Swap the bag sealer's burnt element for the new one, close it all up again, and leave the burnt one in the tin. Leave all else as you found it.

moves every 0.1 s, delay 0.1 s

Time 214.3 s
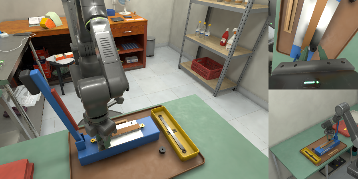C536 R472621333500600500581500441035e463494395

R500500501500448500500
R500500501500448500500
R499499501500448500500
R499499501500448500500
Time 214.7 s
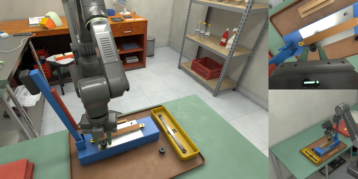C536 R472621333500600500599500515035e463494395

R500499501500448500500
R500499500500452500500
R500499501500470500500
R500500501500489500500
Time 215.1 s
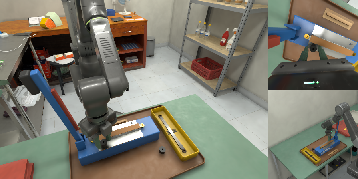C536 R472621333500600500561500579035e463494395

hold
hold
R499499501500502500485
R499499501500507500500
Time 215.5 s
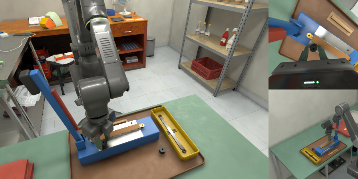C536 R472621333500600500553500585035e463494395

R500499501499524500500
R500499501499542500500
R500499500500550500500
R500499500500552500500
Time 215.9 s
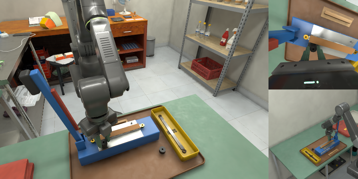C536 R472621333500600500579500561025e463494395

R500499500500552500493
R500499500500552500504
R500499500499552500500
R500499500499552500500
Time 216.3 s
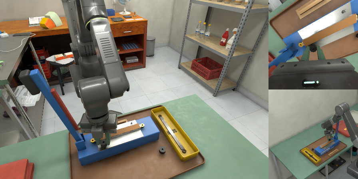C536 R472621333500600501599500488025e464494395

R500499500500552500500
R499499500500552500500
R499499500500552500500
R499499500499552500500
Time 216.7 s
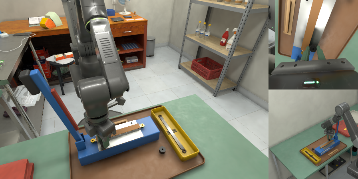C536 R472621333500600501562500422025e463494394

R499499500500552501500
R499499500500552500500
R499499500499552500500
R499499501500552500500
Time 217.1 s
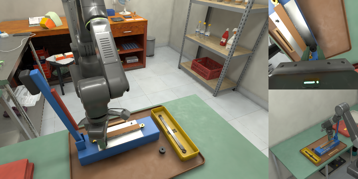C536 R472621333500600501489501401025e463494394

R499499501500552500500
R499499501500548500500
R499499501500530501500
R500499501500511501500
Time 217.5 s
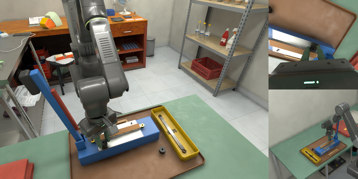C536 R472621333501600500424501435025e463494395

hold
hold
R499499501500498500510
R499499501500493500509
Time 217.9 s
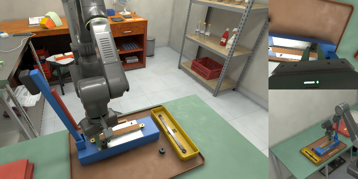C536 R472621333500600501418500443025e463494394

R499499501499476500500
R500499501500458500500
R500499501500450500500
R500499500500448500500
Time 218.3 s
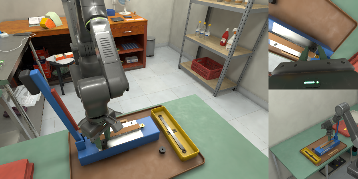C536 R472621333500600500450500413034e463494395

R499499501500448500500
R500499501500448500500
R500499501500448500500
R500499501500448500500
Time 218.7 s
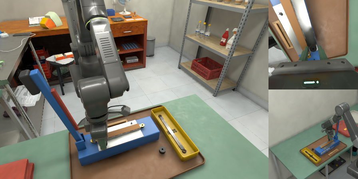C536 R472621333500600500526500403034e463494395

R500500501500448500500
R500500500500448500500
R499499501500448500500
R499499501500449500500
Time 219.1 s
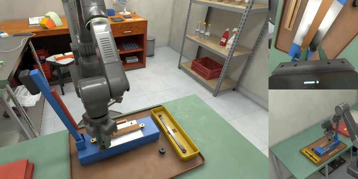C536 R472621333500600500586500450034e464494395

R500499501500449500500
R500499501500448500500
R500499501500448500500
R500499501500448500500
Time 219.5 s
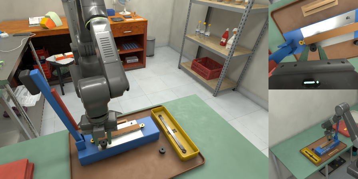C536 R472621333500600500597500525034e463494395

R500500501500448500500
R499500501500452500500
R499499501500470500500
R500499501500489500500
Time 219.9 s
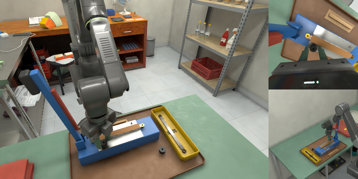C536 R471621333500600500557500582034e463494395

hold
hold
R499499500500502500486
R499499500500507500500
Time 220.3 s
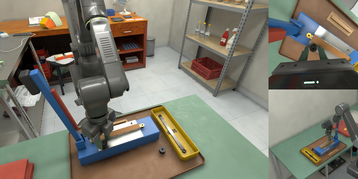C536 R472621333500600500554500584034e463494395

R500499501500524500500
R500500501500542500500
R500500501500550500500
R500500501500552500500
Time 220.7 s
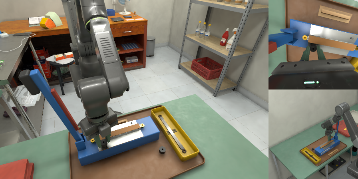C536 R472621333500600500585500553025e463494395

R500499501500552500500
R500499501500552500493
R500499501500552500504
R500499501500552500500
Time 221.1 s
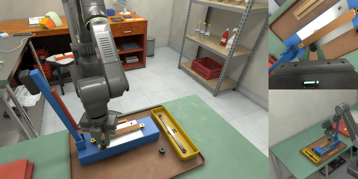C536 R472621333500600500598500478025e463494395

R500499501500552500500
R500499501500552500500
R500499501500552500500
R500499501500552500500
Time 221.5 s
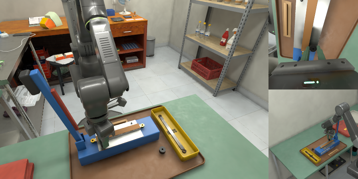C536 R472621333500600500554500416025e463494395

R500499501500551500500
R500499501500551500500
R500499500500552500500
R500499500500552500500
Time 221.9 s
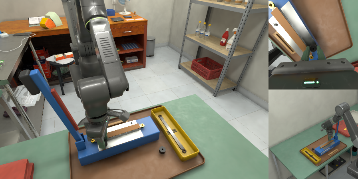C536 R472621333500600500480500402025e463494395

R500499500500552500500
R500499500500549500500
R500499500500531500500
hold
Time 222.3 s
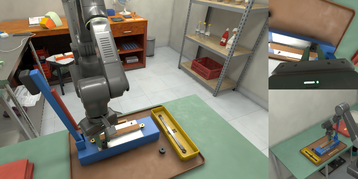C536 R472621333500600500420500440025e463494395

hold
hold
R500499500500498500510
R500499500500493500509
R500499500500476499500
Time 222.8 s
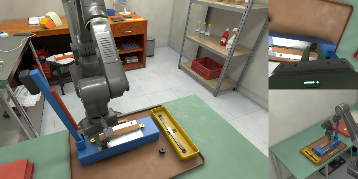C536 R472621333500600500418500442025e464494395

R500499501500458499500
R499499501500449500500
R499499501500448500500
R500500501500448500500
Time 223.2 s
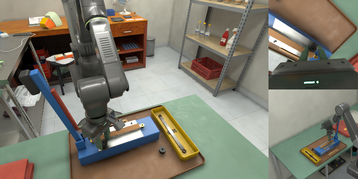C536 R472621333500600500459500409034e463494395

R500500501500448500500
R500499501500448500500
R500499501500448500500
R500499501500448500500
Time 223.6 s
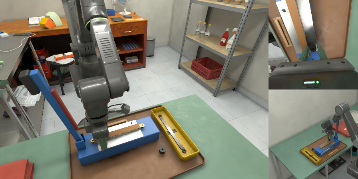C536 R472621333500600500535500406034e463494395

R499500501500448500500
R499499501500448500500
R500499501500448500500
R500499501500448500500
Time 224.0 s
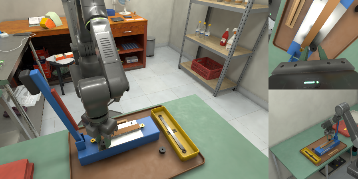C536 R471621333500600500591500458034e463494395

R500500501500449500500
R500500501500449500500
R500499501500448500500
R499499501500448500500
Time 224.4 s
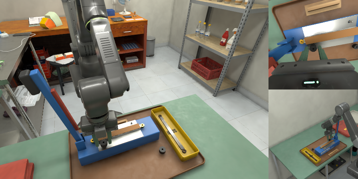C536 R472621333500600500594500534034e464494395

R499499501500452500500
R500499501500470500500
R500499500500489500500
hold
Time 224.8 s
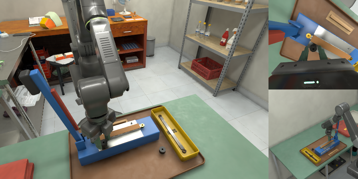C536 R472621333500600500555500584034e463494395

hold
R500500501500502500482
R500500501500507500500
R500499501500524500500
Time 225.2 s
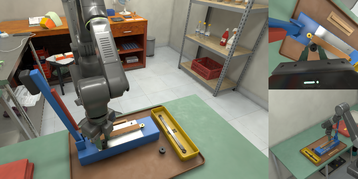C536 R472621333500600500554500584034e463494395

R499499501499542500500
R499499501499550500500
R499499501500551500500
R499499501500552500490
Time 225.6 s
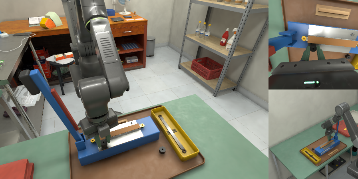C536 R472621333500600500589500545024e463494395

R500499501500552500500
R500499501500552500500
R500499501500552500500
R500499501500552500500
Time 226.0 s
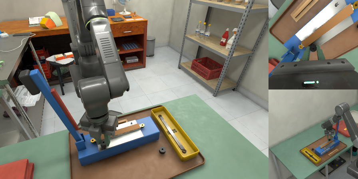C536 R472621333500600500595500469024e464494395

R500499501500552500500
R500499501500552500500
R500499501500552500500
R500499501500552500500
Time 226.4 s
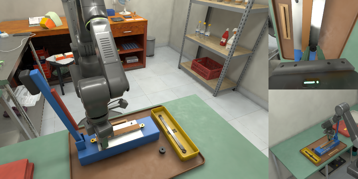C536 R471622333500600500546500411024e464494395

R500499501500552500500
R500499500500552500500
R500499500500552499500
R500499500500552499500
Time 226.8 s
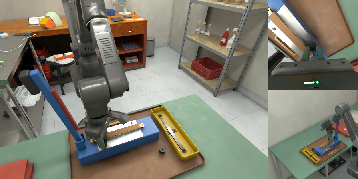C536 R471622333499600501470500404024e464494394

R500499500500548500500
R500499500500530500500
R500499500499511500500
hold
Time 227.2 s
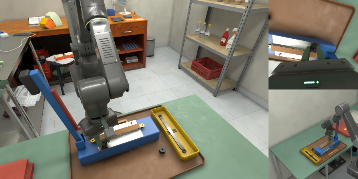C536 R472622333500600501419501441023e463494394

hold
R500499500500498500511
R500499500500493500500
R500499500499476500500
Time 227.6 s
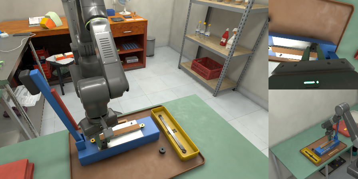C536 R472622333500600501418500442023e463494394

R500499500499458500500
R500499501500449500500
R499500502500448500500
R499500501500448500500
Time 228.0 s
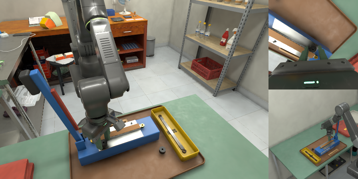C536 R472621333500600500459500409034e464494394

R500499501500448500500
R500499501500448500500
R500499501500448500500
R499499501500448500500
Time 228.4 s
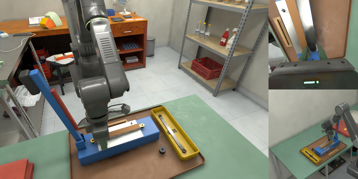C536 R472622333500600500535500406034e464494395

R499499501500448500500
R500500501500448500500
R500500501500448500500
R500499501500448500500
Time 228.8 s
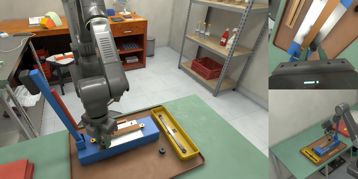C536 R472622333500600500591500458034e463494395

R499499501500449500500
R500499501500449500500
R500499501500448500500
R500499501500448500500
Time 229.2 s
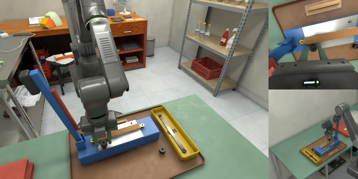C536 R472622333500600500594500534034e463494395

R499499501500452500500
R500500500500470500500
R500500500500489500500
hold
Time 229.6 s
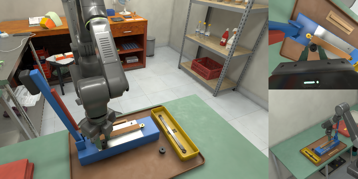C536 R472622333500600500555500583034e463494395

hold
R500499501499502500482
R500499501500507500500
R500499501500524500500
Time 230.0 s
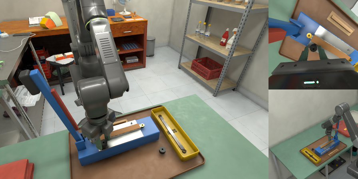C536 R472622333500600500554500584034e463494395

R499499501500542500500
R499499501500550500500
R499499501500551500500
R499499501500552500500
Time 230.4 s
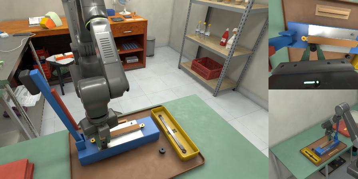C536 R472622333500600500589500545023e463494395

R500499501500552500500
R500499501500552500490
R500499501500552500500
R500499501500552500500
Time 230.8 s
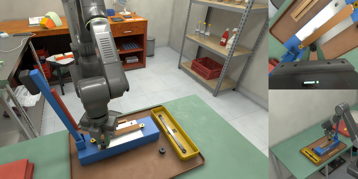C536 R472622333500600500595500469023e463494395

R500499501500552500500
R500499501500552500500
R500499501500552500500
R500499501500552500500
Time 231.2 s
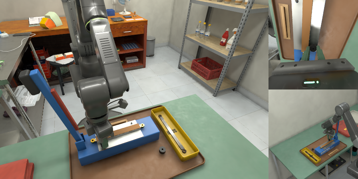C536 R471622333500600500546500411023e463494394

R500499501500491500500
hold
hold
hold
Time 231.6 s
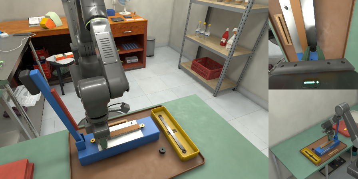C536 R472622333500600500535500406023e463494394

hold
R500499501500499500517
hold
hold
hold
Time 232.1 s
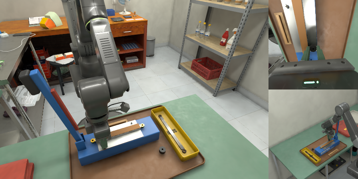C536 R472622333500600500536500407032e464494394

hold
hold
R500489501
R502479501500498500500
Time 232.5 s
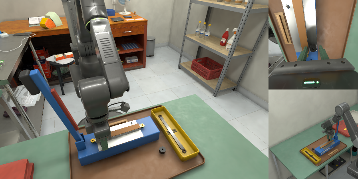C536 R472621333500600501537501407040e464494395

R512480502500489500500
R524489502500478500500
R537495503500466500500
R545499503500458500500
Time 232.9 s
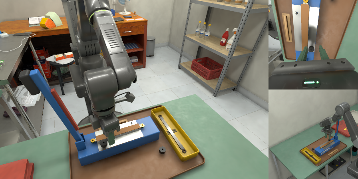C536 R479614334500600500557501418040e465491398

R549500504500455500500
R550501504500454499500
R550500504500453499500
R550500504500453500500
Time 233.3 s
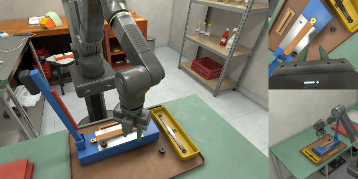C536 R500615335500600500596500472040e475494400

R550501503500453500500
R548504503500455499500
R538514503500464499500
R526524503500474499500
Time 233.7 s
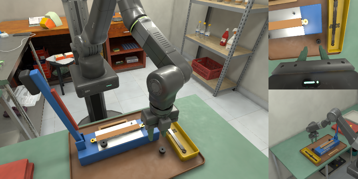C536 R522616335500600500592500539040e486500400

R513527501500486499500
R504523500
R499513500
hold
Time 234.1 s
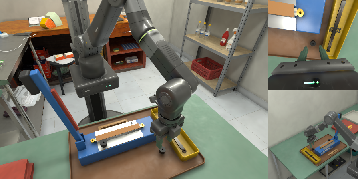C536 R527627336500600500584500555040e493507397

hold
hold
hold
R499506501500503500500
R499514501500507500500
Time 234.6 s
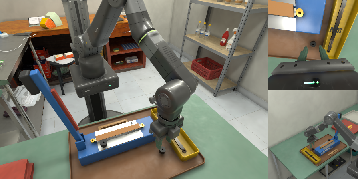C536 R527628336500600500584500554040e493508397

R499518501500510500500
R499518501500510500500
R499515501500509500500
R499511501500506500500
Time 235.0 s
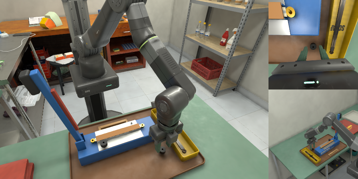C536 R527635336500600500590500543040e495512395

R499505500499503500500
R499501500
hold
hold
